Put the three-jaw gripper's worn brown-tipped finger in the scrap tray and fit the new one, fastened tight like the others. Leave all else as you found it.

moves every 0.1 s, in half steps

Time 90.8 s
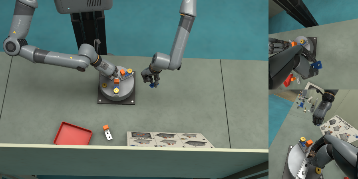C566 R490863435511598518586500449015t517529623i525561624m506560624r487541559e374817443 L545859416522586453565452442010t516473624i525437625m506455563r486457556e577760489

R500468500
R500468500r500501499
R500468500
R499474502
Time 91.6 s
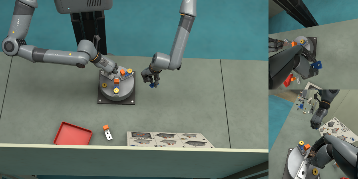C566 R490854435511598518586500449015t517529623i525561624m506560624r487542557e374814440 L545859416522586453565452442010t516473624i525437625m506455563r486457556e577760489

R492484489500504500500e496500503
R485472472500512500500 Lt505484495
R469488446500522500500
R456514424499530502500
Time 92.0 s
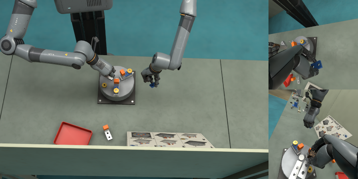C566 R485852427513598517579500439015t517529623i525561624m506560624r487542557e372813441 L545859416522586453565452442010t518472623i525437625m506455563r486457556e577760489

R450528412499534502500 Lt503485496
R450530412500534500500
R449530414500534500500e478504518
R452530413500534500500
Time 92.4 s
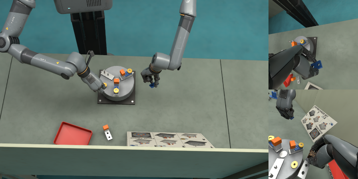C566 R474858407516598513561501421015t517529623i525561624m506560624r487542557e366813444 L545859416522586453565452442010t517473623i525437625m506455563r486457556e577760489

R450530412499534502500
R450530412499534502500
R451528415500534500500
R451528415498536499500
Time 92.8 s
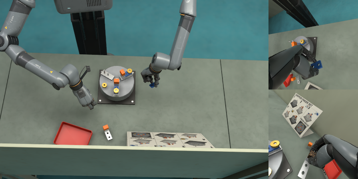C566 R464865388519598509539501408015t517529623i525561624m506560624r487542557e364813445 L545859416522586453565452442010t517473623i525437625m506455563r486457556e577760489

R452530413497536501500e511510501
R453530416499534502500e517512497
R452530413499534502500
R452528413499534502500
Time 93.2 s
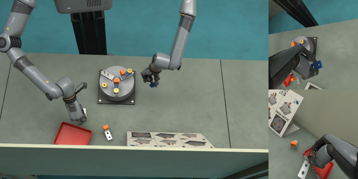C566 R454872369520598504515501401015t517529623i525561624m506560624r487542557e367814444 L545859416522586453565452442010t517473623i525437625m506455563r486457556e577761489

R452528413497534501500
R452528413498534499500 Lt502484496i499515495
R453528416500534500500
R455524417499534502500
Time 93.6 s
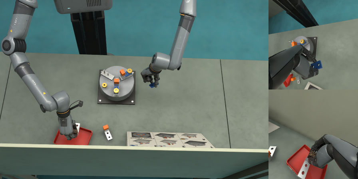C566 R443878351521598500489502401015t517529623i525561624m506560624r487542557e374814440 L545859416522586453565451442010t516472623i525437625m506455563r486457556e577760489

R463520432497528501500
R473514448497520501500
R487506473497510501500
R497500492
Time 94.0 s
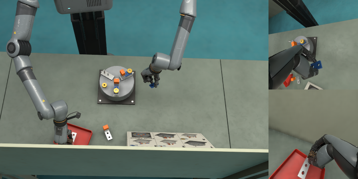C566 R438881341520598496477501403015t517529623i525561624m506560624r487542557e381813436 L545859416522586453565452442010t516472623i525437625m506455563r486457556e577760489

hold
hold
hold
R496502521i499493498m500490496r500501500e487512513
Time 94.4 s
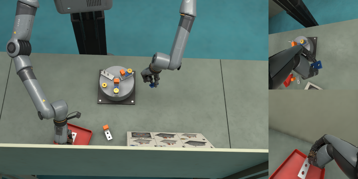C566 R438881342520598496477500403015t517529623i525561624m506560624r487542557e381813436 L545859416522586453565452442010t516472623i525437625m506455563r486457556e577760489

R494508538502500501500
R494522535
R496534521
R500544509
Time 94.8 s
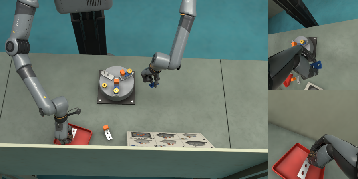C566 R437887348519598496477501403015t517529624i525561624m506560625r486543557e377816440 L545859416522586453565451442010t516472623i525437625m506455563r486457556e577760489

R502542501
R500530500e510498494
R499518502e504492493
Re503496495
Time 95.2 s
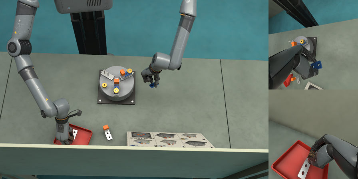C566 R438892348520598496477501403015t517529623i525561624m506560624r486543557e380816439 L545859416522586453565451442010t516472623i525437625m506455563r486457556e577760489

hold
hold
R500508500
Rt501513496i500495498m500493497
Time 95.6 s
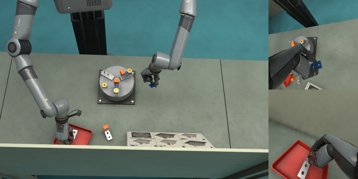C566 R438892348520598496477501403015t517529623i525561624m506560624r486543557e380816439 L545859416522586453565451442010t516472623i525437625m506455563r486457556e577760489

Rt500505499i500498499m500498499
Rt500499500i500501500m500501500
Rt500499500i500501500m500501500
R500508500t500498500i500502500m500502500
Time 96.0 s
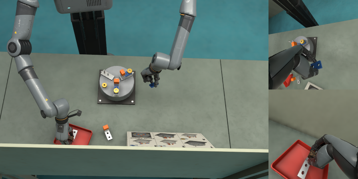C566 R437893348520598497477501403019t517527624i525562624m506561625r486543557e380816439 L545859416522586453565452442010t516472623i525437625m506455563r486457556e577760489

Rt500498500i500502500m500502500
Rt500495500i501506500m500507500r500499501
Rt500494500i501508500m500509500r500499505
Rt500497500r500497506
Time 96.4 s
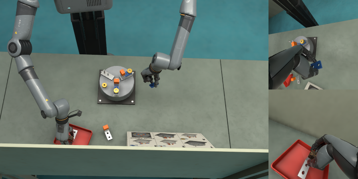C566 R438893348519598497477501403029t517522624i525568624m506568624r487542559e380816439 L545859416522586453565452442010t516472623i525437625m506455563r486457556e577760489

Rm500504500r500498506
R497500501r500499505 L498500499
hold
R500498500500502500500
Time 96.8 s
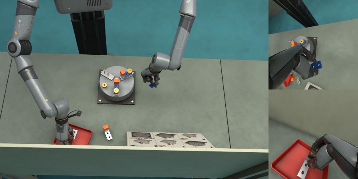C566 R437893348519598497477501403034t517522624i526571624m506572625r487540566e380816439 L545859416522586453565452442010t516472623i525437625m506455563r486457556e577760489

R500498500r500500501
R502494501 L501498503
R502476501
R505454503500498500500
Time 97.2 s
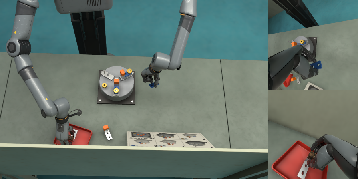C566 R438889348520598496476501403034t517522624i526571624m506572625r487540566e379815439 L545859416522586453565452442010t516472623i525437625m506455563r486457556e577760489

R520438505500490504500
R542432515502484510500
R567440523502476514500 L500500500
R587456528502468519500
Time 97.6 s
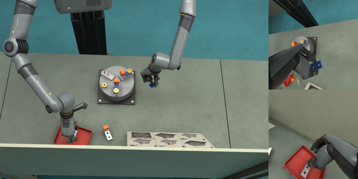C566 R446877351514599498487500401034t517522624i526571624m506572625r487540567e378811436 L545859416522586453565451442010t516472623i525437625m506455563r486457556e577760489

R597474534502464523500e550488476
R601486535499462524500
R601496535498462521500e565478473
R599500534496462521500e570470473
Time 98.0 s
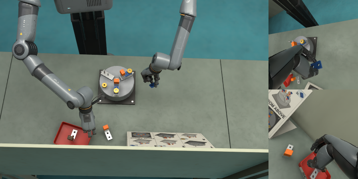C566 R469874359495600499518500402034t517522624i526571624m506572625r487540567e390807431 L545859416522586453565452442010t516472623i525437625m506455563r486457556e577760489

R595510534494464521500e576470478
R590518534494466521500e581472485
R574518526495472515500e572476490
R555516519495480511500
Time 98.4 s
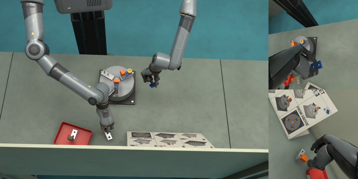C566 R487878365482598492540500408034t517522624i526571624m506572625r487540567e406801427 L545859416522586453565452442010t516472623i525437625m506455563r486457556e577760489

R526510511497490505500
R508502506
R497500501 L496498500
hold
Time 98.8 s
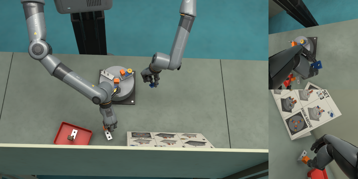C566 R489879366481598491543500410034t517522624i526571624m506572625r487540567e410801428 L545859416522586453565452442010t516472623i525437625m506455563r486457556e577760489

R500500500 L500500500
hold
R496512498
R485532495e504502502
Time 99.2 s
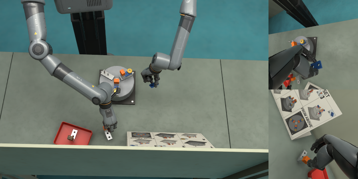C566 R489879366481598491543500410034t517522624i526571624m506572625r487540567e410801428 L545859416522586453565452442010t516472623i525437625m506455563r486457556e577760489

R479546494500502500500e511502501
R484544492
R491542495500502500500 Lt505484496
R496534500
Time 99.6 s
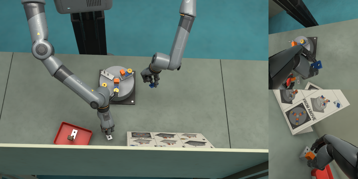C566 R485890365481598492541501409034t517522624i526571624m506572625r487540567e413803429 L545859416522586453565452442010t517472624i525437625m506455563r486457556e577760489

R499522502
hold
hold
R500500500
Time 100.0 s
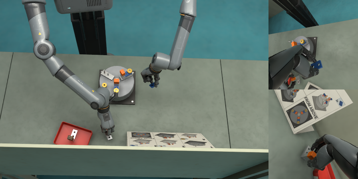C566 R485892365481598492541500409034t517522624i526571624m506572625r487540567e414804430 L545859416522586453565452442010t518472624i525437625m506455563r486457556e577760489

R500500500
Lt502484495
Rt500505500i500497501m500495500
hold
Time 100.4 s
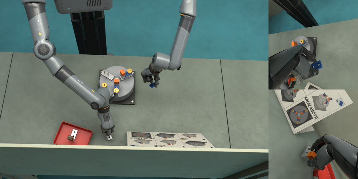C566 R485892365481598492541500409029t517524624i526570625m506569625r487540567e414804430 L545859416522586453565452442010t517472623i525437625m506455563r486457556e577760489

Rt500505500i500496500m500495500
Rt500504500i499494500m500495500
Rt500504500i499494500m500495500
Rt500504500i499494500m500495500
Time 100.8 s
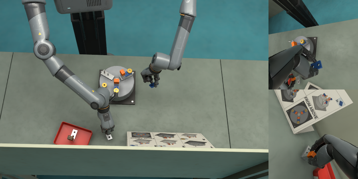C566 R485892365481598492541500409018t517529624i525564625m506563625r487540567e414804430 L545859416522586453565452442010t517472623i525437625m506455563r486457556e577760489

Rt500502500i499494500m500499500
Rt500504499i500497499m500498499
Rt501510497i500496498m500496498r500500498
Rt502516495i500493497m500493497r500500497
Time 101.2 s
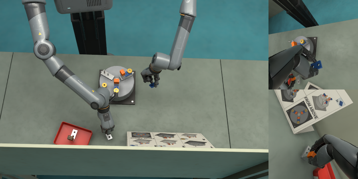C566 R485892365481598492541500409016t517530623i525562625m506562624r487540565e414804430 L545859416522586453565452442010t517472623i525437625m506455563r486457556e577760489

Rt502516495r500500497
Ri499491497m500492497r500500497
Rr500500497
Rr500500497
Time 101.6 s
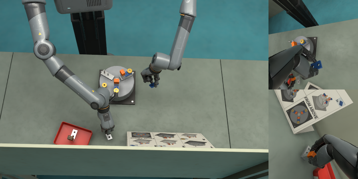C566 R485892365481598491541500409015t517530623i525562625m506562624r487540561e414804430 L545859416522586453565452442010t517472623i525437625m506455563r486457556e577760489

Rr500500497
hold
Rr500501498
R500490500
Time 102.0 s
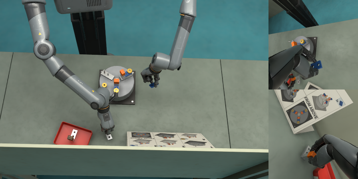C566 R485892365481598492541500409015t517530623i525562625m506562624r487541558e414804430 L545859416522586453565452442010t517472623i525437625m506455563r486457556e577760489

R500476500
R500466500r500501499
R500464500
R499472502
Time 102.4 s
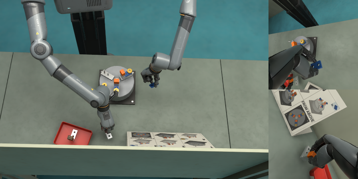C566 R485885365481598491541500409015t517530623i525562625m506562624r487542557e411802428 L545859416522586453565452442010t517472623i525437625m506455563r486457556e577760489

R499486502r500501499
hold
hold
hold
R486490515500516500500
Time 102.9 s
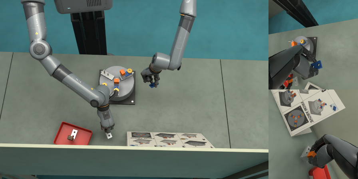C566 R485885365481598491541500409015t517530623i525562625m506562624r486543557e411801428 L545859416522586453565452442010t517472623i525437625m506455563r486457556e577760489

R471482535500534500500
R461474550500550500500e479482489 L499498502
R457468559499560502500e485480490
R460466561499564502500e495484493
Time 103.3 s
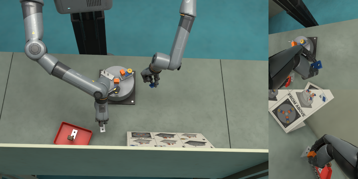C566 R478880374480598498510500400015t517530623i525562625m506562624r486543557e406798426 L545859416522586453565452442010t517472623i525437625m506455563r486457556e577761489

R468466562499566502500e510478494
R476464562501566503500e522482496
R485466562501566503500e530484497
R492466561501566503500e537484498
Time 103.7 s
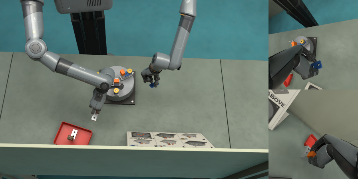C566 R473873388481598507463500407015t517531623i525562625m506562624r486543557e409794425 L545859416522586453565452442010t517472623i525437625m506455563r486457556e577760489

R495464563501566503500e541476498
R498464562501566503500e541468498
R499466560501564503500e538470499
R501466561501566503500e536470500
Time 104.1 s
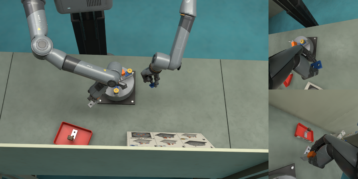C566 R472867400485598515428499430015t517531623i525562625m506562624r486543557e416789424 L545859416522586453565452442010t517472623i525437625m506455563r486457556e577760489

R502466562502566501500e530470499
R507464562502566501500e525468499
R509464563502566501500e516472499
R514466561502566501500e516470499
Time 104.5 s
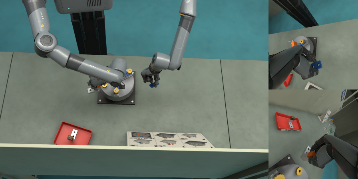C566 R473859413493598520404499471015t517531623i525562625m506562624r486543557e421782424 L545859416522586453565452442010t517472623i525437625m506455563r486457556e577760489

R521466560502566501500e513470500
R532466561502566501500e517470502
R543466562503564499500e519472503
R551474559503564499500e513490505
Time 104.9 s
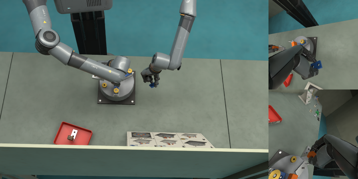C566 R480852428504598522403499524015t517531623i525562625m506562624r486543557e424776424 L545859416522586453565452442010t517472623i525437625m506455563r486457556e577760489

R552484553502558501500
R538508531502538501500
R524528510501516498500
R509524500501504498500
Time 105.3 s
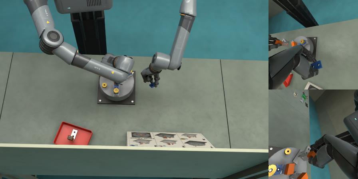C566 R489853435510597520414498550015t517531623i525562625m506562624r486543557e427779426 L545859416522586453565452442010t517472623i525437625m506455563r486457556e577760489

R503508499
hold
hold
hold
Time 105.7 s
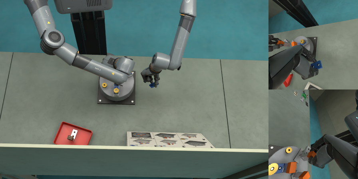C566 R489854435510597520414499550015t517531623i525562625m506562624r486543557e428780426 L545859416522586453565452442010t517472623i525437625m506455563r486457556e577760489

hold
R498506504
R498510508
R499508506502500501500
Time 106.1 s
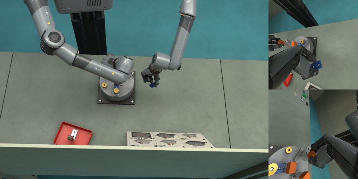C566 R489855435510597520414499550015t517531623i525562625m506562624r486543557e428781426 L545859416522586453565452442010t517472623i525437625m506455563r486457556e577760489

hold
hold
hold
R497502501500498500500
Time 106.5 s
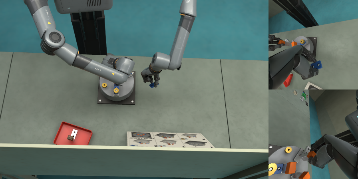C566 R489856436510597521414498550015t517531623i525562625m506562624r486543557e428781427 L545859416522586453565452442010t517472623i525437625m506455563r486457556e577760489

R496508503
R496512503500498500500
R499512502
hold
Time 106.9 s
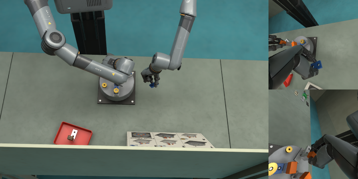C566 R489857436510597521413498549015t517529623i525561624m506561624r486543557e428782427 L545859416522586453565452442010t517472623i525437625m506455563r486457556e577760489

R496506503
Ri500494498m500495498
hold
hold
R495498502
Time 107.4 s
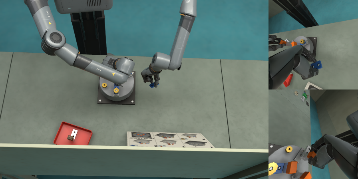C566 R489857436510597521413498549015t516529623i525560624m506560624r486543557e428782427 L545859416522586453565452442010t517472623i525437625m506455563r486457556e577760489

R495492502
R497488501
R500488500
R500492500
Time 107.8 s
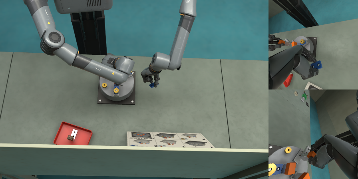C566 R488856436510597521413498549015t517530623i525561624m506562624r486543557e428781426 L545859416522586453565452442010t517472623i525437625m506455563r486457556e577760489

hold
hold
R500500500499500497500
R499500502
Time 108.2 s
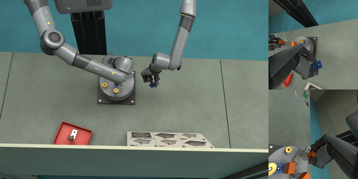C566 R489855436511597521413499549015t517530623i525562624m506562624r486543557e427781426 L545859416522586453565452442010t517472623i525437625m506455563r486457556e577760489

hold
hold
R500500500
hold
hold
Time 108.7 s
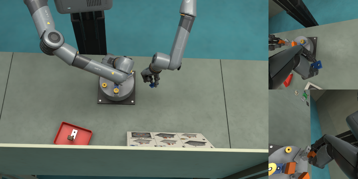C566 R489855436511597521413499549015t517530623i525562624m506562624r486543557e427781426 L545859416522586453565452442010t517472623i525437625m506455563r486457556e577760489

R500506500501500498500
R500512500501502498500
R499512502
R499512502
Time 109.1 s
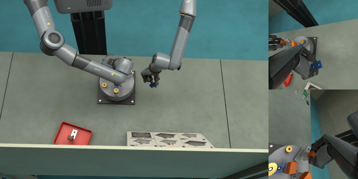C566 R489858436512597521413500550015t517530623i525562624m506562624r486543557e427782426 L545859416522586453565452442010t517472623i525437625m506455563r486457556e577760489

hold
hold
hold
R498510499
